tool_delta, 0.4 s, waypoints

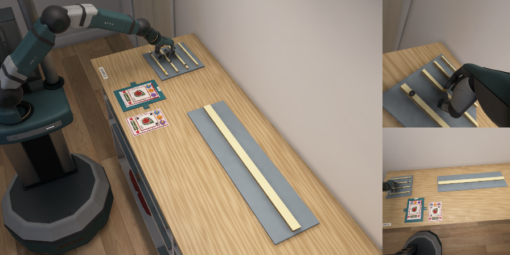R -116 1048 1435, 1 100 0, 84 -1 54, 4, tips 18 33 106, 18 60 108, 6 44 74. Base. Camera 1063, 0 73 68, 100 0 0

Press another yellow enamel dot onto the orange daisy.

R501500500500500500496t500505500i501495500m500500500
